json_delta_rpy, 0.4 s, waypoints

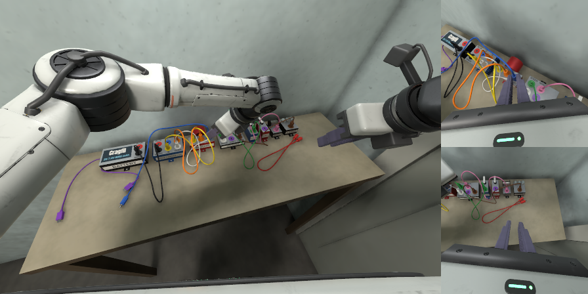R 409 -289 1036, 48 0 -88, 0 -100 0, 21. L 543 14 942, 36 48 -80, 79 -61 -1, 11. Base. Head -2 50. Camera 146 -3 1338, 65 -3 -76, -4 -100 0

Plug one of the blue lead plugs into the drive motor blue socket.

{"right": {"position": {"x": 0.9, "y": 0.1, "z": -0.7}, "rotation": {"roll": 0.0, "pitch": 0.1, "yaw": 0.0}}, "left": {"position": {"x": -0.8, "y": -0.2, "z": -12.1}, "rotation": {"roll": -0.4, "pitch": 0.9, "yaw": 0.0}, "grip": 0.00}, "base": {"forward": 0.0, "left": 0.1, "turn_left": 0.0}}
